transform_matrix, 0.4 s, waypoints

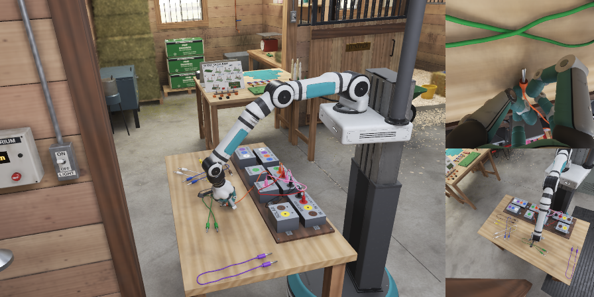R 631 128 2, -25 -24 -94, -67 -66 35, 21, tips 0 28 100, 26 -8 108, 12 18 147, -6 1 143, -26 -8 108. Base. Camera 648 1423 891, 0 -91 -42, -100 3 -5
matrix: 0.702 -0.668 -0.248 0.631 -0.712 -0.658 -0.245 0.128 0.000 0.348 -0.937 0.002; gripper: 0.021; thumb: 0.000 0.028 0.100; index: 0.026 -0.008 0.108; middle: 0.012 0.018 0.147; ring: -0.006 0.001 0.143; little: -0.026 -0.008 0.108
base: 0.000 0.000 0.000

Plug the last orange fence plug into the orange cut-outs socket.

matrix: 0.703 -0.669 -0.242 0.653 -0.711 -0.660 -0.244 0.117 0.004 0.343 -0.939 0.001; gripper: 0.005; middle: 0.008 0.010 0.143; ring: -0.002 0.000 0.142
